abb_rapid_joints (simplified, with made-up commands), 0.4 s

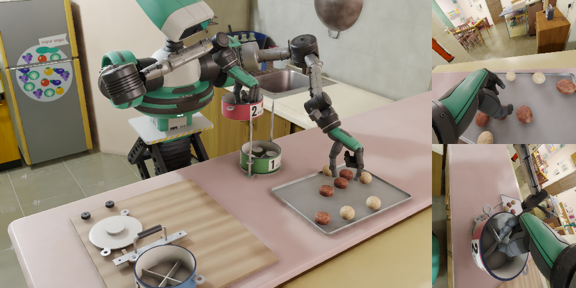R joints 111 19 -77 119 80 -84 50, 340 93 195, 8 -15 -99, 65 76 -6, 1, tips 14 30 126, 22 49 119, 6 43 74, -10 40 66, -22 39 60. L joints 115 44 -119 89 61 -53 97, 666 223 70, 22 -22 -95, -85 -52 -8, 28, tips 15 -17 124, 15 -76 125, 6 -44 74, -10 -40 66, -21 -39 59. Torso joints 260. Base. Camera 1362 -645 701, -76 47 -45, 53 85 -1
T_ROB_R: MoveAbsJ [110.9,19.2,-76.8,119.0,79.9,-83.8,49.6], v10, fine, tool0;
T_ROB_R: g_MoveTo 0.6;
T_ROB_R: Set_thumb [14.4,30.4,125.9];
T_ROB_R: Set_index [22.1,48.8,119.1];
T_ROB_R: Set_middle [6.0,43.3,74.1];
T_ROB_R: Set_ring [-10.1,39.9,66.0];
T_ROB_R: Set_little [-21.6,39.0,59.8];
T_ROB_L: MoveAbsJ [114.9,43.7,-118.6,88.5,60.8,-52.7,96.9], v10, fine, tool0;
T_ROB_L: g_MoveTo 27.6;
T_ROB_L: Set_thumb [14.7,-17.3,123.9];
T_ROB_L: Set_index [14.7,-75.8,125.2];
T_ROB_L: Set_middle [6.5,-43.9,74.3];
T_ROB_L: Set_ring [-9.6,-40.3,65.8];
T_ROB_L: Set_little [-21.5,-39.2,59.5];
Set_torso [259.6];
Set_base [0.0,0.0,0.0];

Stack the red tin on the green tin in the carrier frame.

T_ROB_R: MoveAbsJ [110.7,12.7,-79.8,103.7,79.5,-80.6,41.0], v200, fine, tool0;
T_ROB_R: g_MoveTo 0.0;
T_ROB_R: Set_thumb [15.5,36.9,124.5];
T_ROB_R: Set_index [20.7,42.2,115.2];
T_ROB_R: Set_middle [6.0,43.4,74.7];
T_ROB_R: Set_ring [-10.2,40.0,66.5];
T_ROB_R: Set_little [-21.1,39.0,60.2];
T_ROB_L: MoveAbsJ [114.9,43.8,-118.6,88.7,60.8,-52.7,97.0], v10, fine, tool0;
T_ROB_L: g_MoveTo 27.9;
T_ROB_L: Set_thumb [14.8,-17.4,123.9];
T_ROB_L: Set_index [14.7,-75.4,125.2];
T_ROB_L: Set_middle [6.5,-44.0,74.5];
T_ROB_L: Set_ring [-9.6,-40.4,65.4];
T_ROB_L: Set_little [-21.2,-39.2,59.2];
Set_base [0.1,-0.1,0.0];
